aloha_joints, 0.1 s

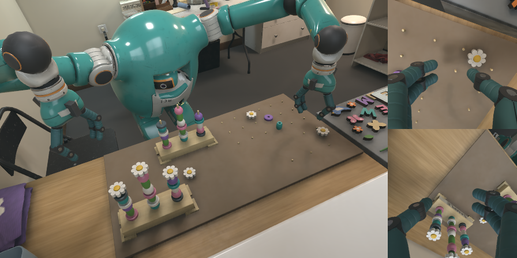R joints 7 111 50 109 116 -104 -85, 401 -382 215, -1 1 -100, -54 84 1, 60, tips 0 -39 145, 12 38 147, -12 38 146. L joints 128 73 -93 88 -75 83 43, 585 266 86, 0 0 -100, 100 4 0, 43, tips 0 31 146, 12 -30 147, -12 -30 147. Torso joints 310. Base. Camera 909 -345 581, -67 35 -65, 55 83 -12
[2.231, 1.279, -1.629, 1.537, -1.313, 1.447, 0.751, 0.34, 0.000, 0.031, 0.146, 0.012, -0.030, 0.147, -0.012, -0.030, 0.147, 0.118, 1.941, 0.865, 1.905, 2.021, -1.816, -1.489, 0.47, 0.000, -0.039, 0.145, 0.012, 0.038, 0.147, -0.012, 0.038, 0.146, 0.310, 0.000, 0.000, 0.000]

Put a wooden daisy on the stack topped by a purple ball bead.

[2.220, 1.226, -1.632, 1.410, -1.306, 1.455, 0.825, 0.35, 0.000, 0.031, 0.146, 0.012, -0.030, 0.147, -0.012, -0.030, 0.147, 0.118, 1.941, 0.865, 1.905, 2.021, -1.816, -1.489, 0.48, 0.000, -0.039, 0.145, 0.012, 0.038, 0.147, -0.012, 0.038, 0.147, 0.310, 0.000, 0.000, 0.000]
